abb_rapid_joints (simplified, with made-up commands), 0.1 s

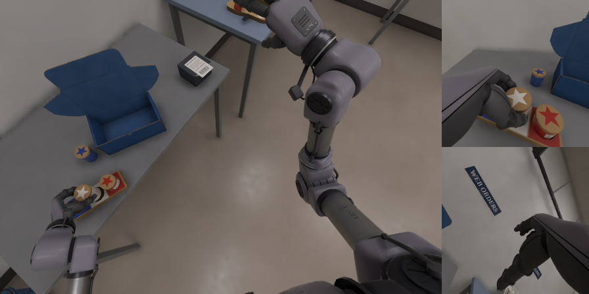R joints 27 14 134 35 -62 -20, 574 -215 472, 85 20 -48, 34 48 81, 96, tips 15 -12 123, 26 105 124, 5 106 125, -16 106 122, -40 102 103. L joints -22 32 118 0 -49 92, 443 402 85, 50 -37 -79, -59 -80 0, 47, tips 15 -16 124, 23 -77 125, 5 -78 125, -12 -43 56, -28 -40 51. Torso joints 471. Base. Camera 213 -18 758, 34 -11 -93, -32 -95 0
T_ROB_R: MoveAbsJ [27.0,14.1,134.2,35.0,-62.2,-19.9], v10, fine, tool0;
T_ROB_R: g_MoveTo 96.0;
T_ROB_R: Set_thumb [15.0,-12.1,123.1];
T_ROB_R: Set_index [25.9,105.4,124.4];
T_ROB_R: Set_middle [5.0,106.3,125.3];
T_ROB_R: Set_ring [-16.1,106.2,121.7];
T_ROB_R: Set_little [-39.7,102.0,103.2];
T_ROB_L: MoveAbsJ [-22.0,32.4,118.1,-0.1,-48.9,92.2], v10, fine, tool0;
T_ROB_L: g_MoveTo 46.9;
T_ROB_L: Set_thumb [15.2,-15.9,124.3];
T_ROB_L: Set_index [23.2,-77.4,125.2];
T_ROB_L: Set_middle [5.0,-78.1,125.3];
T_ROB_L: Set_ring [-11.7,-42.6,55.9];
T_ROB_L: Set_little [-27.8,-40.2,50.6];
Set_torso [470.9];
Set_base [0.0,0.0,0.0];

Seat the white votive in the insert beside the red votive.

T_ROB_L: MoveAbsJ [-22.1,32.2,118.1,0.1,-48.4,91.7], v20, fine, tool0;
T_ROB_L: g_MoveTo 32.2;
T_ROB_L: Set_thumb [17.2,-37.4,120.3];
T_ROB_L: Set_index [22.3,-67.5,124.2];
T_ROB_L: Set_middle [5.0,-66.7,122.8];
T_ROB_L: Set_ring [-11.6,-42.2,56.1];
T_ROB_L: Set_little [-27.4,-39.7,51.1];
Set_base [0.1,0.1,0.0];
